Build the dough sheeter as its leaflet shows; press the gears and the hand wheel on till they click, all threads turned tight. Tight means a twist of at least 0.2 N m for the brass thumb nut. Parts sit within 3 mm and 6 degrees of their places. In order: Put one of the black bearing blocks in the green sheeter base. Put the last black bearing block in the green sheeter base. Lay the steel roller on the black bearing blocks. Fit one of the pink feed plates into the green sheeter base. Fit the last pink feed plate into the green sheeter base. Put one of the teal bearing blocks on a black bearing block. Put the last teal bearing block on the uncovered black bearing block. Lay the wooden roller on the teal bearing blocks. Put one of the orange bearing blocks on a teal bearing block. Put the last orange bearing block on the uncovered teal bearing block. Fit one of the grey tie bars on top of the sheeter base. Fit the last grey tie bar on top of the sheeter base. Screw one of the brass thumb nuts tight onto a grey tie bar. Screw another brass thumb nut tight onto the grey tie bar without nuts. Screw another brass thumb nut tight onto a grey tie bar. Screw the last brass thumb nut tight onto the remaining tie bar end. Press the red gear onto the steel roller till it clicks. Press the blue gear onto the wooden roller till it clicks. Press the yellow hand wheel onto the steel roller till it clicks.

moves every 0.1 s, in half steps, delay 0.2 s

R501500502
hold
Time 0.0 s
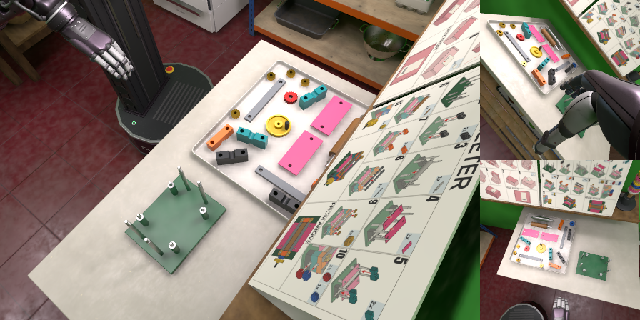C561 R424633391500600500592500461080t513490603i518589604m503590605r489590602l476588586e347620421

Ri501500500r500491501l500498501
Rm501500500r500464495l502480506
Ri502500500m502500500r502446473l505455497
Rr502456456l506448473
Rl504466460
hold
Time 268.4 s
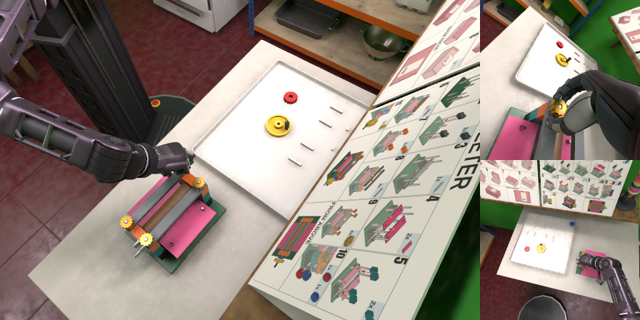C561 R461661337500600500581500559028t513521604i521563606m505561606r492534554l482533549e388598349

R517500507i499491499m500501500
R533500535i499489499m500504501
R523500538i499491498
R500498522i500499500
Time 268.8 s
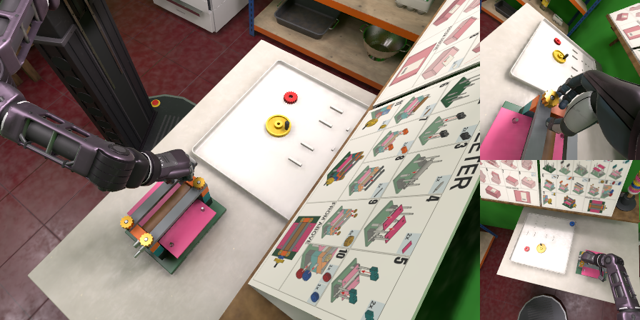C561 R465661336500600500581500558024t512520604i520558605m505556604r492534555l482533549e391598349

R486498518t502504500i500503500
R486498522t504505500
R495498527t506506500
R499498525t508509499
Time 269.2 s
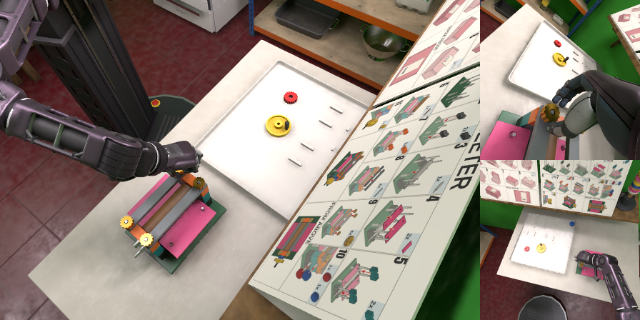C561 R464661339500600500581500558030t508515604i520557605m505558605r492534555l482533549e388598349

R477498507t507512499
R453498485t505514498
R464500480t502509499
R496500487t498499500l500500501
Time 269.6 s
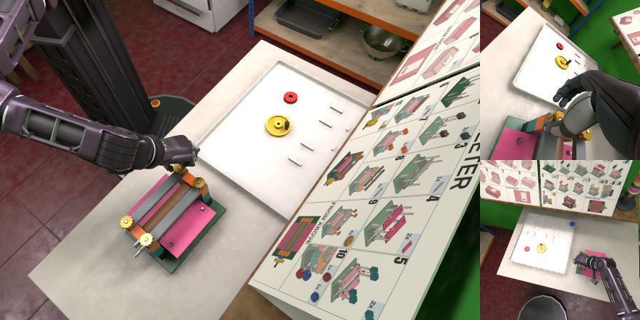C561 R460661341500600500581500558025t515520604i520558605m505558605r492534555l482533549e384598350

R514502487t497496501
R516502479m499492498
R515502477m499492498
R515500477i500499500m499491498
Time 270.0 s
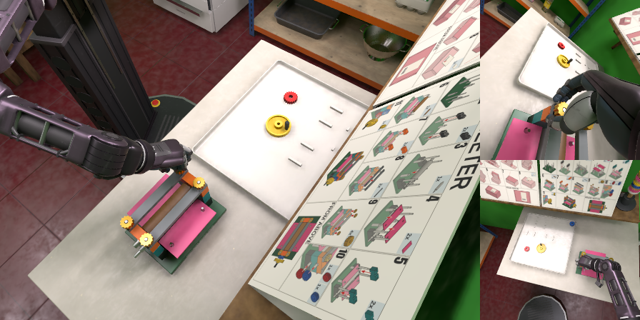C561 R460661338500600500581500559028t513521604i520560605m506564606r492534555l482533550e386598350

R507500474t499499500i499496500m500492498
R503500479i499494500
R517502507i499491499m500501500
R535502536i499489499m500504501e519496498
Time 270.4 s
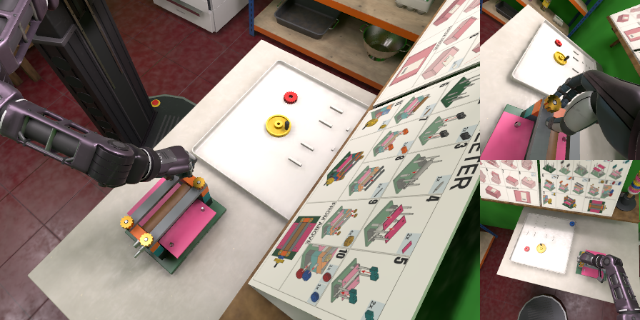C561 R462661334500600500581500558027t513520605i521566606m505555604r492534555l482533550e390598349

R531500536i499491499e514496497
Ri500499500r500500501
R504498509i500503500
R503498505t503507499
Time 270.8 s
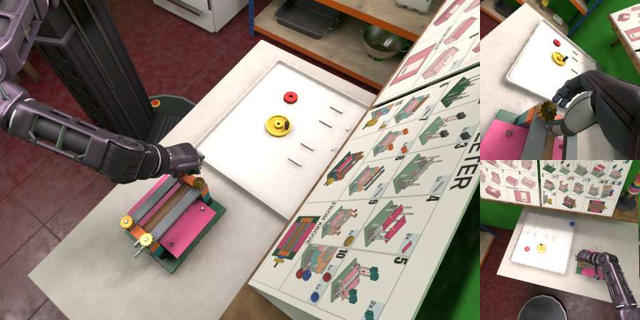C561 R466661338500600500581500558029t510515605i520555605m505558605r492534555l482533550e392598349

Rt504508499
R498498505t504510499
R487498506t505510499
R483498511t505511499
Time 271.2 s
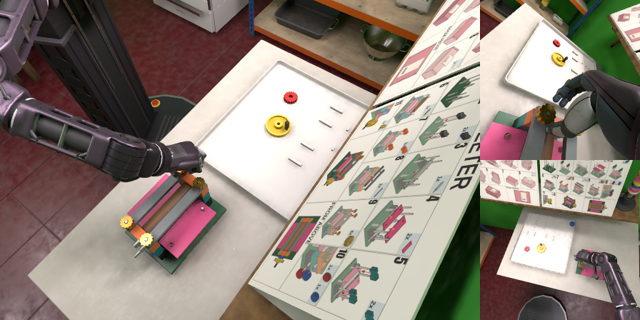C561 R466661338500600500581500558031t510515605i520558605m505558605r492534555l482533550e392598349

R483498519t507511498
R489498528
R499498530t510511498
R489496519t510514498
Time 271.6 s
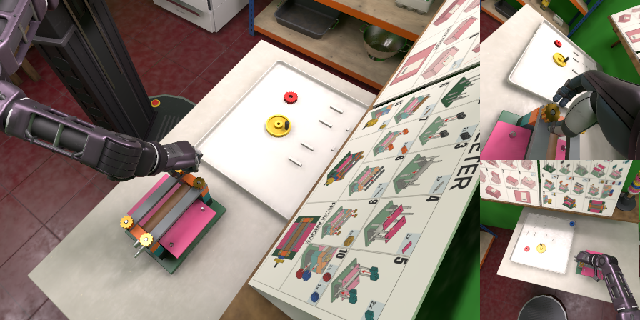C561 R463662340500600500581500558031t508515605i520558605m505558605r492534555l482533550e388597349

R462498496t507516497
R456500482t502513498
R481500483t497500500
R507500488t495493502
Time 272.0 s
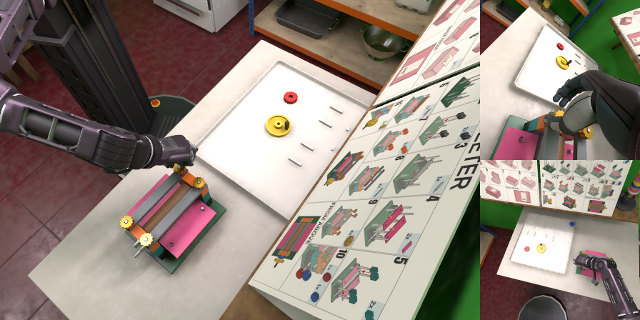C561 R459661341500600500581500558019t518527603i520558605m505559605r492534555l482533550e383597350

R516500483t495491502m500493499
R515500477m499492498
R517500476m499491498
R513500476t499499500m499490498
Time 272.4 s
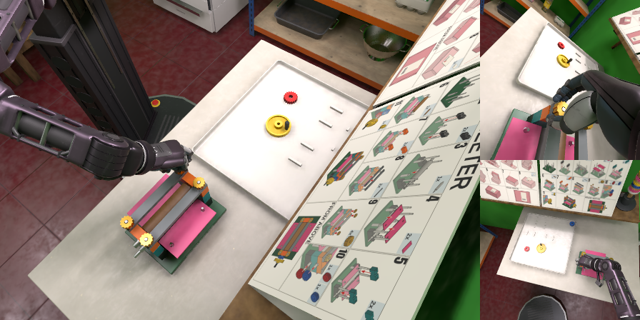C561 R459661338500600500581500559027t514522604i520560605m506564606r492534555l482533550e386597350

R503500474i499495499
R507500492i499493499m500499500
R529500524i498490499m500503501
R530500539i499489499m500504501
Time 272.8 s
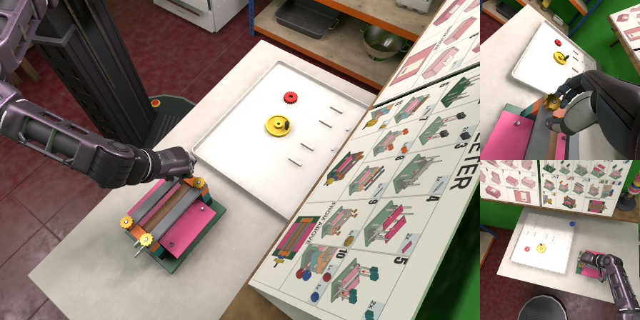C561 R462661334500600500581500558027t513520604i521566606m505554604r492534555l482533550e390598349

R510498531i499496499
R491498518i500501500
R485498520t503505500i500503501
R490498525t505505500
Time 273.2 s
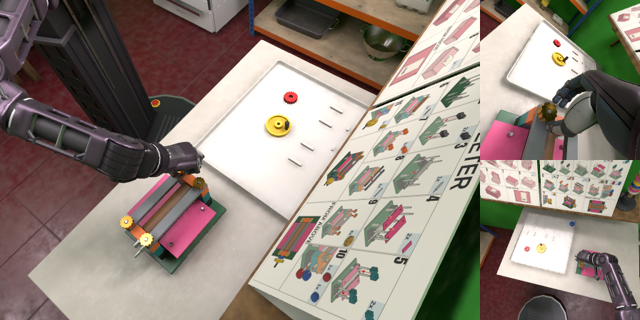C561 R464661338500600500581500558028t509516605i519556605m505558605r492534555l482533550e390598349

R500498527t507507500
R488498517t508510499
R460500495t506513499
R456500482t503512498
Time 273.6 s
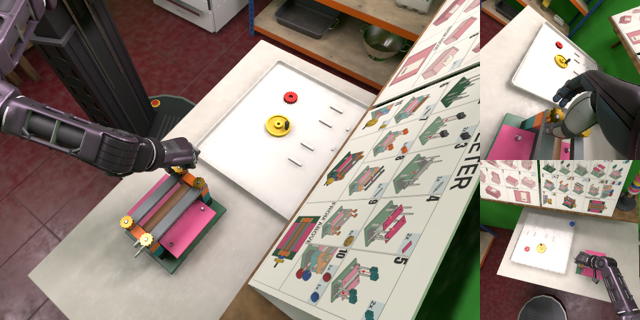C561 R462661342500600500581500558031t513514605i519558606m505558605r492534555l482533550e387597349

R481500485t499502500
R509500487t497497500m500496499
R516500483m500492498
R515500477t498497500m499492498
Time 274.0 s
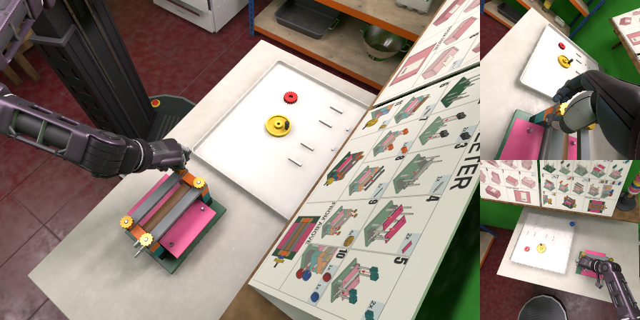C561 R458661340500600500581500559025t515524604i519558606m506565607r492534555l482533550e384597350

R515500477m499491497
R512500474i500497499m499490497
R505500473m500492498
R509500491i499492498m500497499
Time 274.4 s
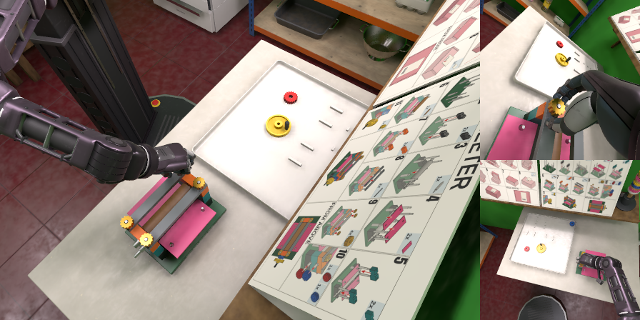C561 R461661336500600500581500559028t513521604i521564606m505559605r492534555l482533550e389598349

R529500524i498489498m500503501
R531500541i498489498
R510498531i499495499m500504501
R489498519i500501501m500502501
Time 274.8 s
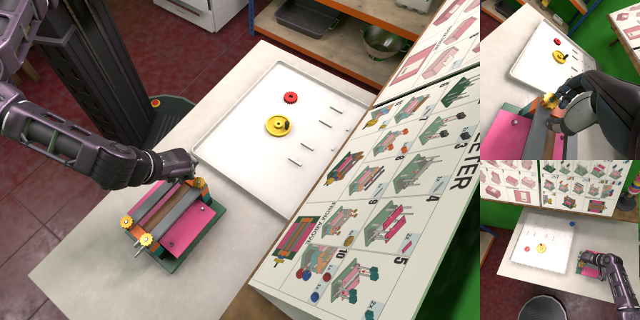C561 R465661337500600500581500558026t512518605i519556604m505557604r492534556l482533550e391598349

R485498519i501503501
R492498524t505505500i501503501
R500498527t507507500
R488498517t508510499i500501500
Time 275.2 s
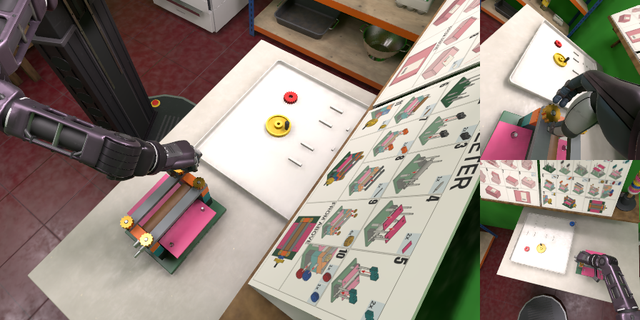C561 R463661340500600500581500558031t508515605i520557605m505559605r492534556l482533550e388597349

R460498495t507513499
R456498482t503512498
R481500485t499502500
R507500488t497497500
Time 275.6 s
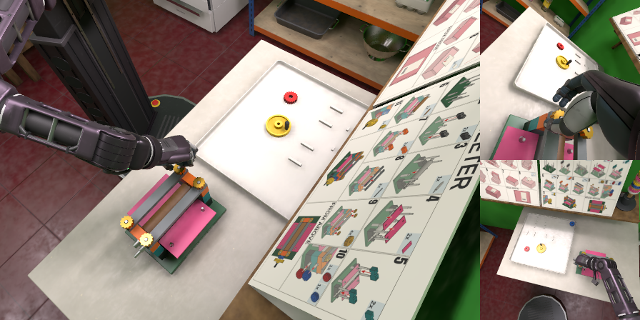C561 R459661341500600500581500558024t516522604i520558605m505560606r492534556l482533550e383597350

R516502483m500492498
R517500476t498497500m499492498
R517500476m499491497
R512500474m499490498
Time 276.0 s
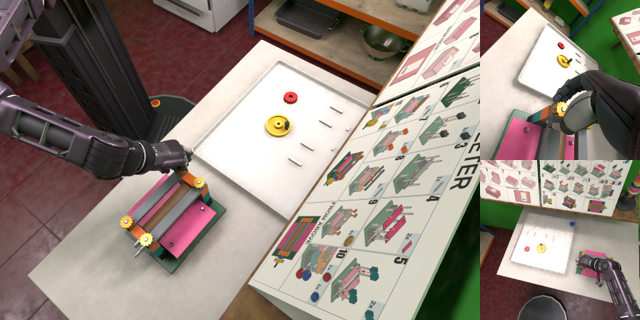C561 R459661338500600500581500559028t513521604i520559605m506564606r492534556l482533550e387597350

R503500474i499495499m500492498
R509500491i498492499m500497499
R529500524i498489499m500503501
R532500538i498488498
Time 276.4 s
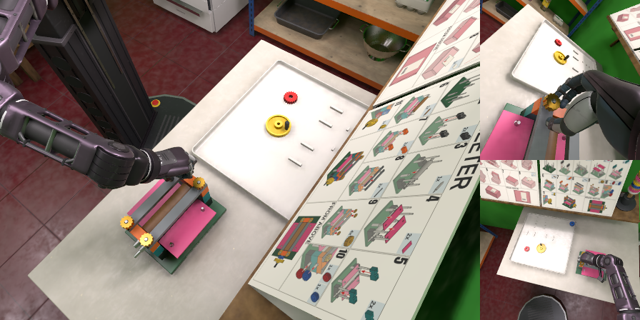C561 R462661334500600500581500558026t513521604i521566606m505554604r492534556l482533550e390598349

R510498531i500496499m500504501
R489498519t501502500i500501500
R483498519t503505500i501504501
R490498525t505505500
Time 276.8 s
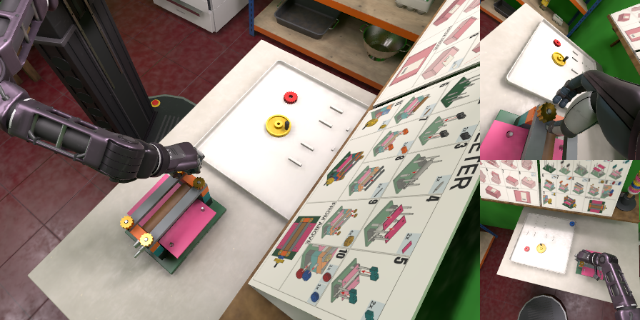C561 R464661338500600500581500558028t508516604i519555604m505558605r492534556l482533550e390598349

R501498529t506507500
R490498516t508510499
R462498494t506513499
R456498482t504512498
